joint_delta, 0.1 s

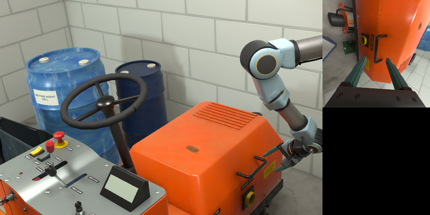R joints -5 87 2 130 -136 70 -66, 466 -242 153, 37 -59 -72, 52 -51 69, 60. Torso joints 705. Camera 879 999 1060, -1 -89 -45, -99 5 -9

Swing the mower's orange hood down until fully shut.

done
